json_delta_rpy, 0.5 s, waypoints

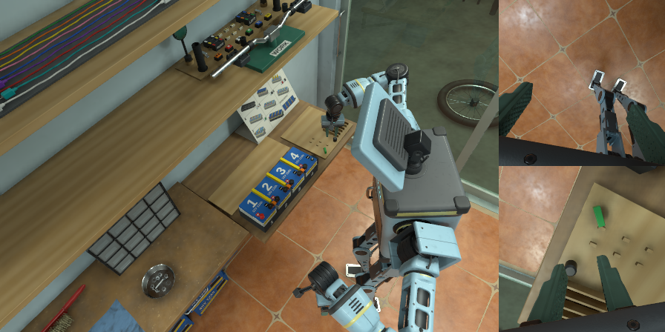R 233 -489 115, 0 1 -100, 100 8 0, 34. L 312 381 228, 0 0 -100, 15 -99 0, 104. Base. Camera 357 728 1474, 17 -59 -79, -98 -10 -14

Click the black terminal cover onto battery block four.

{"right": {"position": {"x": -26.9, "y": -41.7, "z": -53.1}, "rotation": {"roll": 0.1, "pitch": -0.2, "yaw": -5.5}}, "left": {"position": {"x": 0.2, "y": 0.0, "z": 0.9}, "rotation": {"roll": 0.0, "pitch": -0.1, "yaw": 0.0}}, "base": {"forward": 0.1, "left": -0.1, "turn_left": 0.0}}
